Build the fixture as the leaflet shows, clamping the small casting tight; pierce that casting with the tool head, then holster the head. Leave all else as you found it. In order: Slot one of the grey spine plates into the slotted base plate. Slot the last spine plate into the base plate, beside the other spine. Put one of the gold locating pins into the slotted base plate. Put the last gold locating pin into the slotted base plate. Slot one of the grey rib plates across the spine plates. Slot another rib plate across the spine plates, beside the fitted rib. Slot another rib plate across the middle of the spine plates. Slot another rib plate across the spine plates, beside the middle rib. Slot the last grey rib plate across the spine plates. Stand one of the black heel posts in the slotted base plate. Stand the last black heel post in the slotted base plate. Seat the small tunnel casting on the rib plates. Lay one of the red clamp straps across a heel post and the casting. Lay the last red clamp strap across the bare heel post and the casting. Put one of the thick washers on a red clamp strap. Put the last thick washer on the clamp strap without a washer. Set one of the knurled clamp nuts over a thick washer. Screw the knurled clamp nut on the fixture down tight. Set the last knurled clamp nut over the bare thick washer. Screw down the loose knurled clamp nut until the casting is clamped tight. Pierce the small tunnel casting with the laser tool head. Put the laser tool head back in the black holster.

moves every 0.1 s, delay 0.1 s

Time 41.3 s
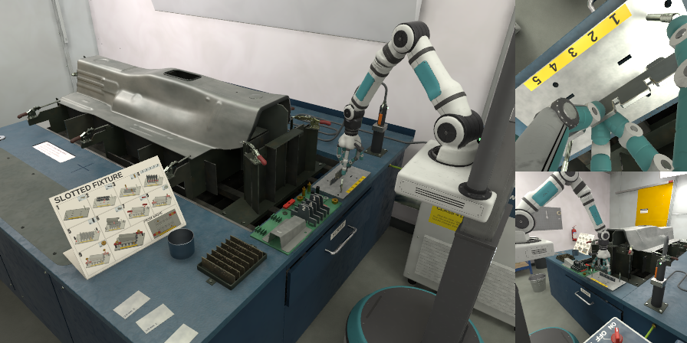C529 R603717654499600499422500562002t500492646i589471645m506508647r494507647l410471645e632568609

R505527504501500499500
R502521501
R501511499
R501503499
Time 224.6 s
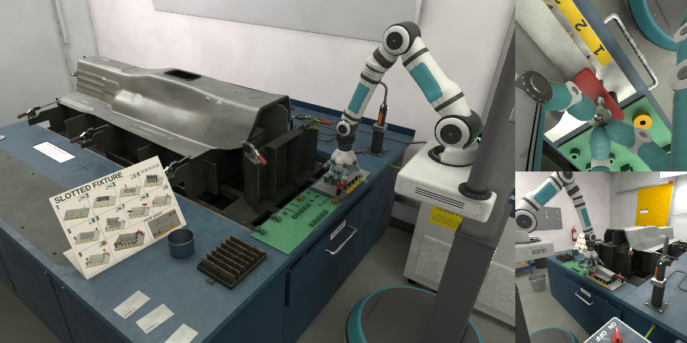C529 R591722628502600502438503422013t500479633i600468640m507510633r494508632l395466636e620566598

R501501500
R501502500
R501502500
R501502499
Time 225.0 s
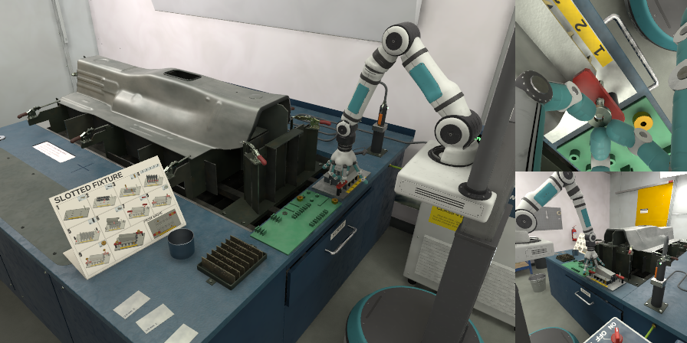C529 R591723628502600502438503422013t500479633i600468640m507510633r494508632l395466636e620567598

R501501499
hold
R501500500
hold
hold
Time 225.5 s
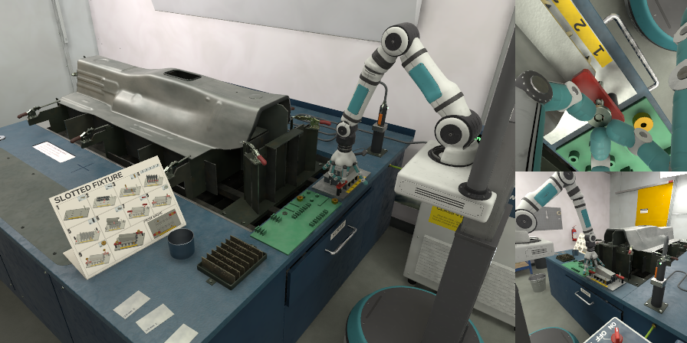C529 R591723628502600502438503422013t500479633i600468640m507510633r494508632l395466636e619567598

R501502500
R501505500
R501507500
R501507500
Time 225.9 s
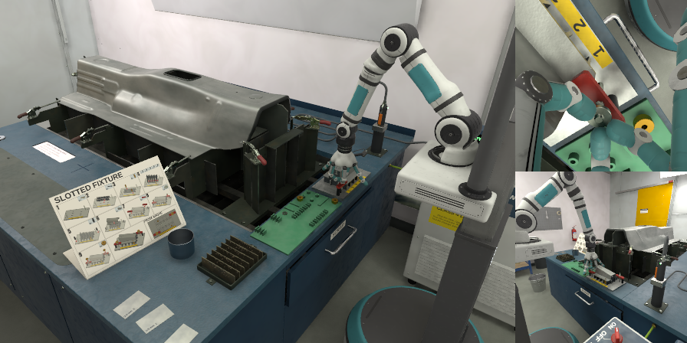C529 R591725628502600502438503422013t500479633i600468640m507510633r494508632l395466636e618569599

R501507500
R501506500
hold
hold
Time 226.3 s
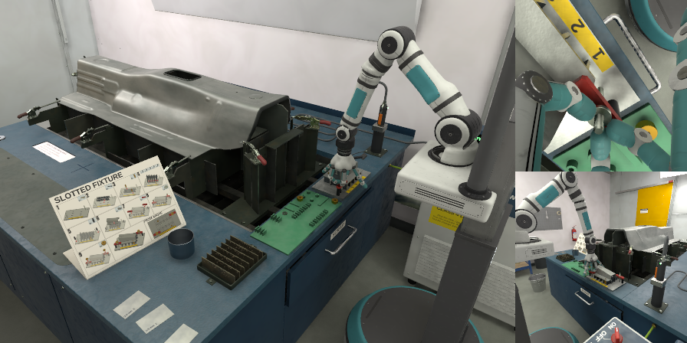C529 R591728628502600502438503422013t500479633i600468640m507510633r494508632l395466636e617571601

hold
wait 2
Rt500502499i504499497m499498499l501500500
Rt500501500i502499499m500499500r501500500l501500500
Rt500499500i501500500m500501500r500501500l499500500
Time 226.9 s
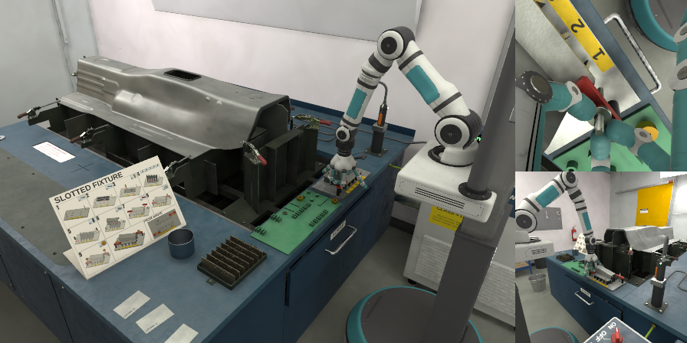C529 R591728628502600502438503422013t500479633i600468640m507510633r494508632l396466636e617571601

Rm500501500r499501500l499500500
Rt500498500i499500501m501501500
Rt500496500i506498495m504506499r495507500l497499497
Rt500495500i506498496m505508499r494509501l495498495
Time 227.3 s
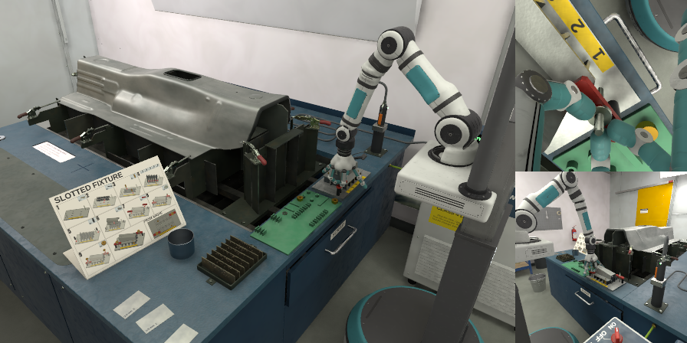C529 R591728628502600502438503422015t500478633i599468641m508511634r493509632l395466636e617571601

Rt500497499i507498494m504506499l494498494
Rt500500499i509497493l492497493
Rt500502500i508497493r499502500
Rt500503500
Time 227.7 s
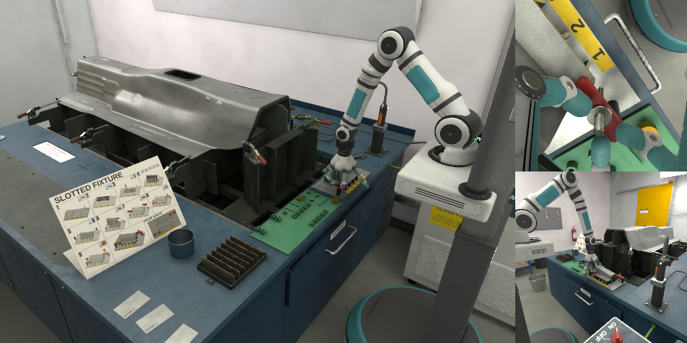C529 R591728628502600502438503422030t500474632i607465634m513518633r487517633l392465634e617571601

Rt500503500l498499498
hold
hold
R501495500
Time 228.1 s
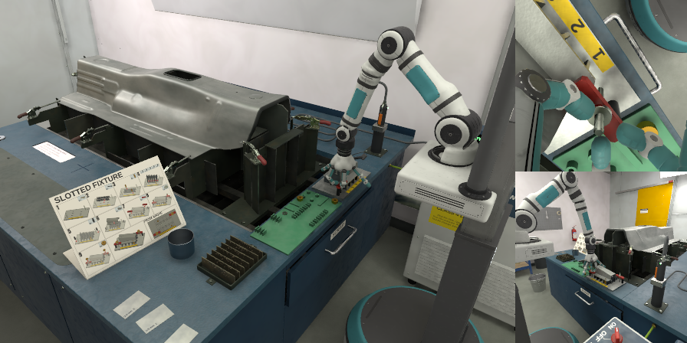C529 R591728628502600502438503422028t500477632i612463630m513518633r487518633l388463629e617571601

R501489499
R501482499
R500477499500499500500
R495479496500495500500
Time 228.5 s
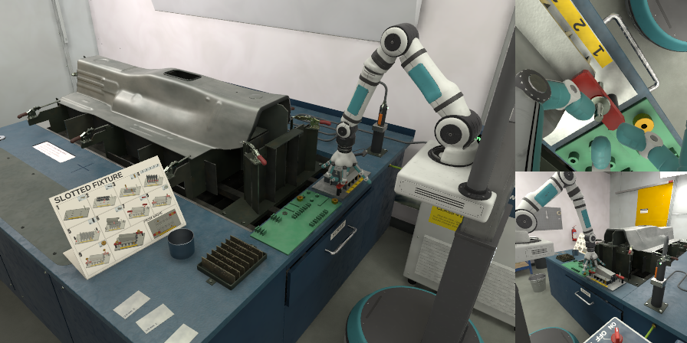C529 R591721628502600502438503421028t500478632i612463630m513518633r487518633l388463629e620566597

R487485492500489500500
R474495485500478500500
R461502479499469501500
R456506474499464500500
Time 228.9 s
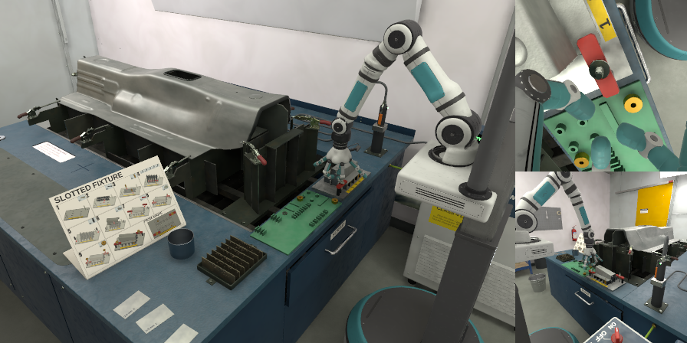C529 R580719622501600502465502406028t500478632i612463630m513518633r487518633l388463629e616565592

R455506473499463500500
R454505473499463501500
R454506472499463501500
R454506473499462501500
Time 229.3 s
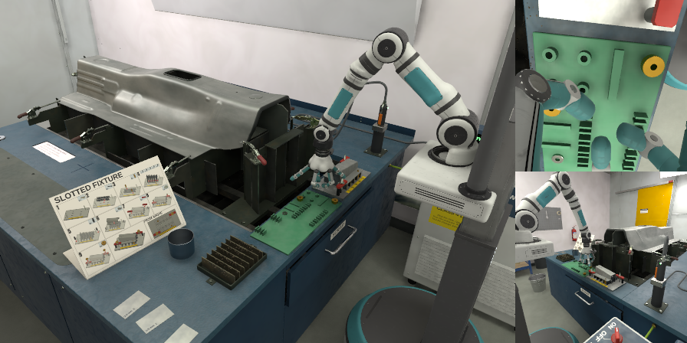C529 R562721611501600502513501401028t500478632i612463630m513518633r487518633l388463629e608569587

R454506473499462501500
R454505474499463501500
R455505474499463501500
R459505476499466501500
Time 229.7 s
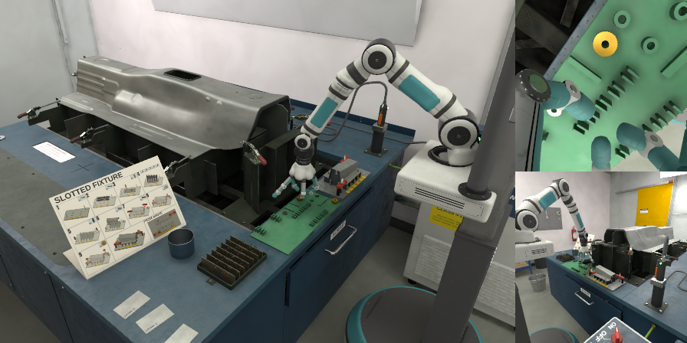C529 R541724599500600501565500424028t500478632i612463630m513518633r487518633l388463629e598577580

R465504479499472500500
R476502486500480500500
R486501492500488501500
R495500496500494501500
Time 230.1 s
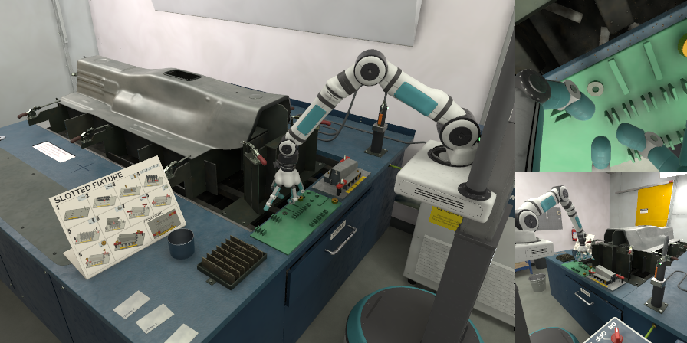C529 R528726592501600500588500453028t500478632i612463630m513518633r487518633l388463629e591584575

R499499499
hold
hold
hold
R502506500r500499500
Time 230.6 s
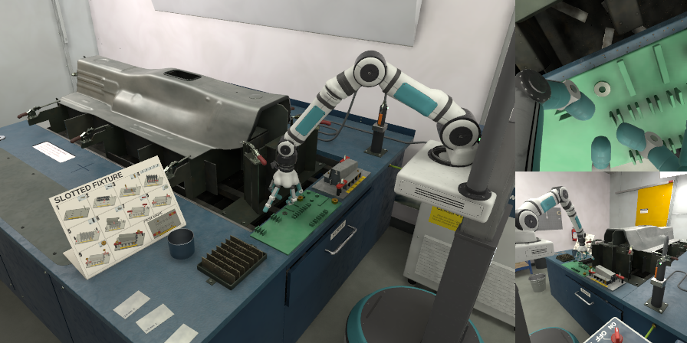C529 R527726591500600500590500456028t500478632i612463630m513518633r487518633l388463629e590585574

R502514500t500502499i498501501m499498499r502498499l501501501
R501524500t500501500i501500499m499499500r501499500l500500499
R500530500500501501500t500501500i501500499r501499500l500500499
R501528500t500500501r500500501l498500499
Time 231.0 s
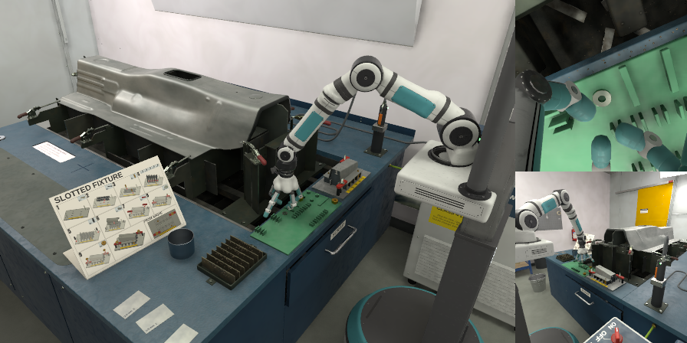C529 R527736591500600500590500455026t500479632i612463629m512517632r488517632l389464630e587592575

R501521500
R501513500l499500500
R502509500
R501504500
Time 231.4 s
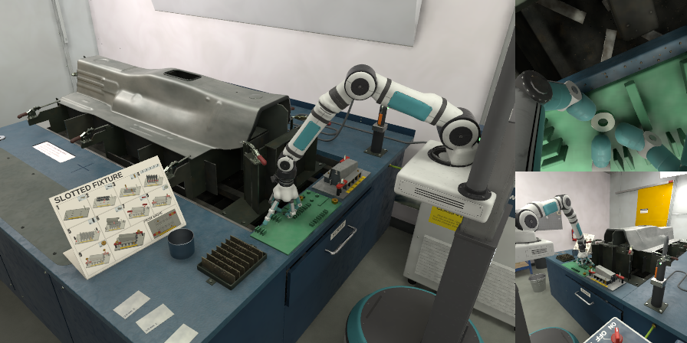C529 R527743591500600500589500455026t500479633i612463629m512517632r488517633l387463629e585597576

hold
Rm501500501r499501500
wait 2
Rt500504500m499498501r502497500
Rt500505500m498496501r503496500
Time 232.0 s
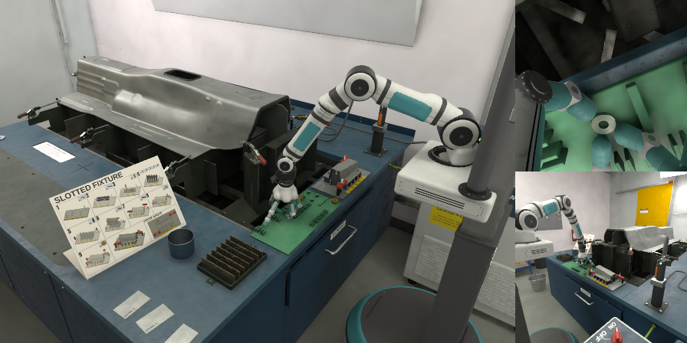C529 R526743591500600500589500455025t500479633i612463629m511517632r488517632l387464629e584598576

Rt500505500
Rt500505500m498496500r503496500
Rt500499500m501499500r503496500
Rt500501499i500500501m500498499r501499499
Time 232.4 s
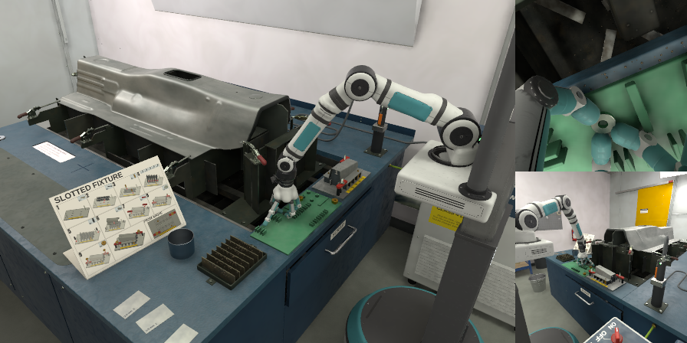C529 R527743591500600500589500455017t500484633i612463629m509515633r491513633l387464629e584597576

Rt500503497i495502504m499496497r501498497l503501503
Ri494502505r500499498l506502506
Rt500504498i493502506m499496498l507502506
Ri497501503l507502506
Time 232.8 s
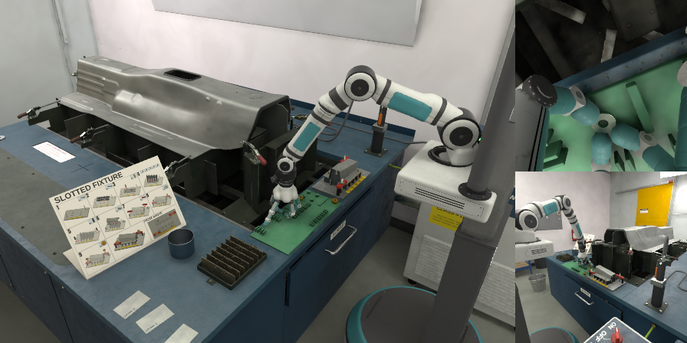C529 R526743591500600500589500455016t500484632i604466637m509515632r491512631l391465633e584598575

Ri499500501r501499500l506502505
hold
hold
R502499501i499501501l505501504
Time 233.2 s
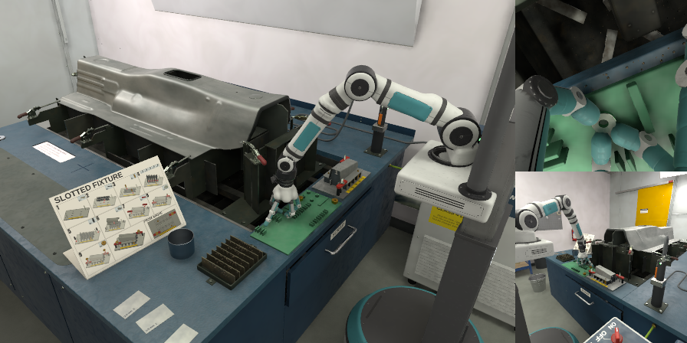C529 R526743591499600500589501455016t500484632i603466637m509515633r491512632l393466635e584597576

R502496501
R502493501
R502491500t500503498
R501491500t500502498i501499499m499496498r499500500l500500499
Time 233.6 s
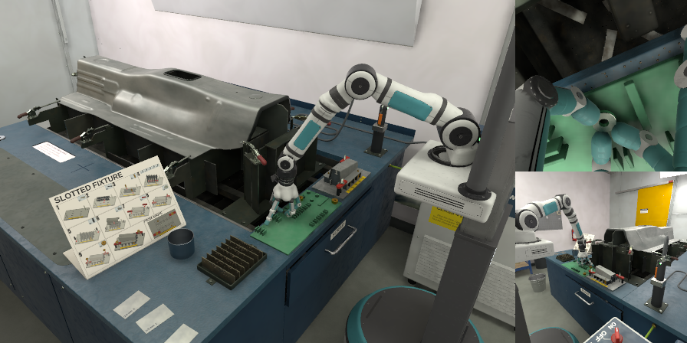C529 R527742591499600500589501455016t500484633i602467638m510515633r491512632l397466638e585596576

R501491500i502499498
R501492500r500500499l497499498
R501493500t500502499i503499497m499497498
R501495500r501499499l494498496
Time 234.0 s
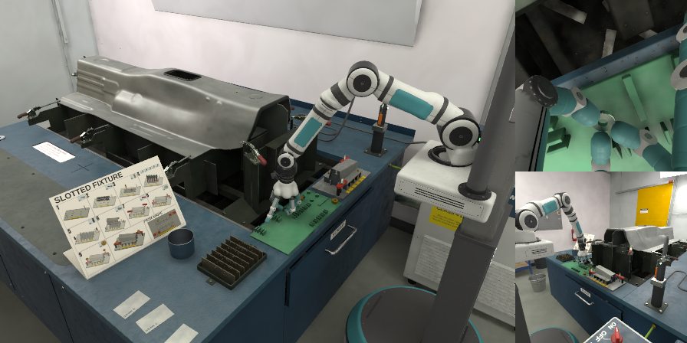C529 R527738591499600500589501455016t500485632i601467639m510513633r491513632l399467639e586594575

Ri505498496
Rm498498499
Rm498499499l500500499
Rl502501501
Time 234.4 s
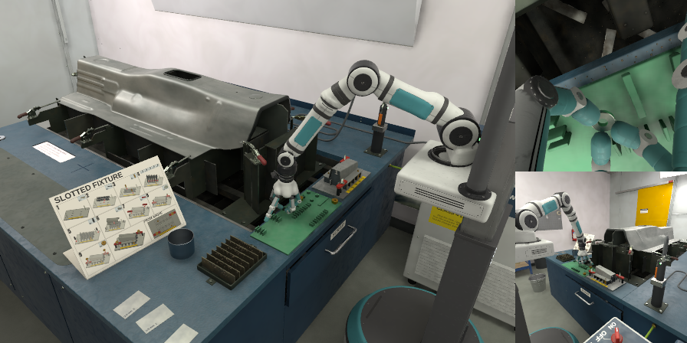C529 R527738591499600500589501455016t500485632i602467638m510513633r491513632l395466636e586593575

Rl503501502
R501498500m498499498l504502503
R501494500
R501488500
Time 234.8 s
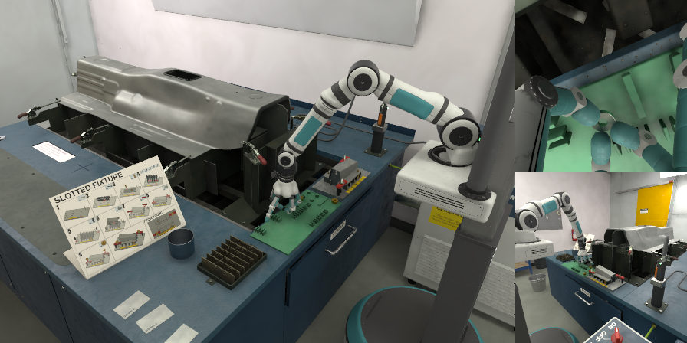C529 R527737591500600500589501455016t500485632i603466638m509514632r491513632l398467638e586593575

R501479500
R502471500
R503461502
R505455505500501500500
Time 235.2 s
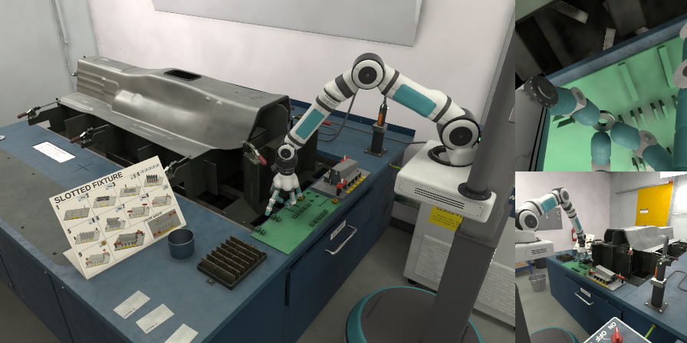C529 R527725591499600500589501455016t500485632i603466638m509514632r491513632l400468639e591584574

R512461513499507500500
R520473521499515499500i502500499m497498499r502498499l502500501
R528487532500524499500i501500499m497499499
R534495540500529500500
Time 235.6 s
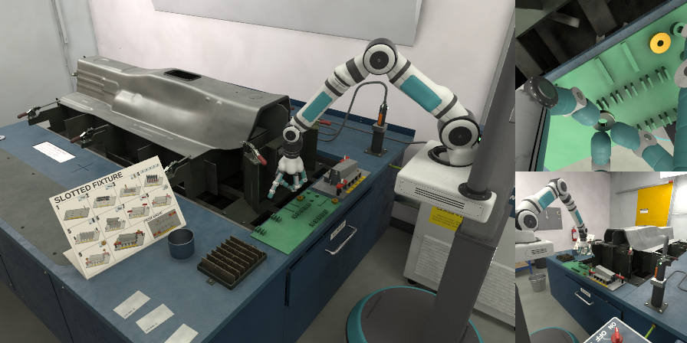C529 R532713598499600500581500442016t500484632i604466637m509514632r491513632l401468639e597576576

R538499543499530500500r502498498l501500501
R539499544500531500500t500503498i497501502m500496498l502501501
R539500544500531500500i495501503l503501502
R539500544500531500500t500500501i509497492m501499501r499501502l485495489
